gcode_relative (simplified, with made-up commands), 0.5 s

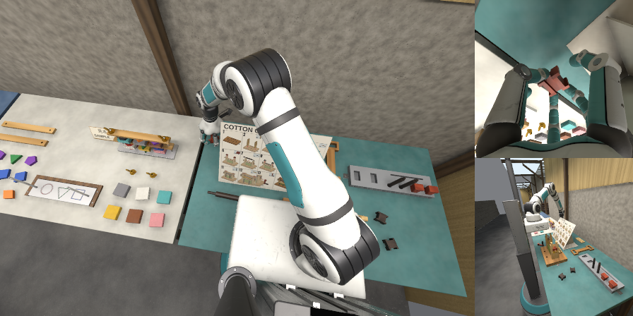R 486 388 883, -7 1 -100, -99 12 7, 38, tips 0 -26 147, 50 -17 147, 16 23 147, -17 23 147, -50 -16 147. Base. Camera 3 199 1723, 43 7 -90, 16 -99 0

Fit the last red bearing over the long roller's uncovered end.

G91 G1 X0.4 Y0.0 Z44.1 A0.0 B0.0 C0.0 S23.7
